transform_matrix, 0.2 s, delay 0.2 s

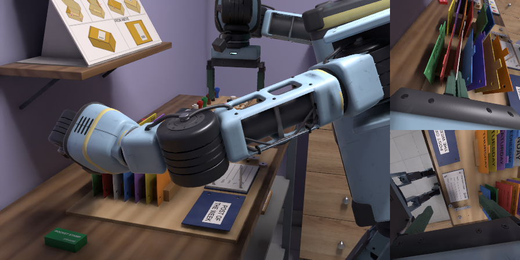R 333 6 1090, 0 0 -100, 100 1 0, 110. L 575 193 943, 0 -76 -65, -100 0 0, 2. Base. Camera 73 1080 1357, 31 -90 -31, -95 -32 0
right matrix: -0.008 1.000 -0.005 0.333 1.000 0.008 0.000 0.006 0.000 -0.005 -1.000 1.090; gripper: 0.110
left matrix: 0.006 -1.000 0.001 0.575 -0.648 -0.005 -0.762 0.193 0.762 0.004 -0.648 0.943; gripper: 0.002
base: 0.000 0.000 0.000

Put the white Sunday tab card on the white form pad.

right matrix: -0.008 1.000 -0.004 0.333 1.000 0.008 0.000 0.006 0.000 -0.004 -1.000 1.090
left matrix: 0.005 -1.000 0.001 0.575 -0.648 -0.005 -0.762 0.194 0.762 0.003 -0.648 0.985; gripper: 0.000
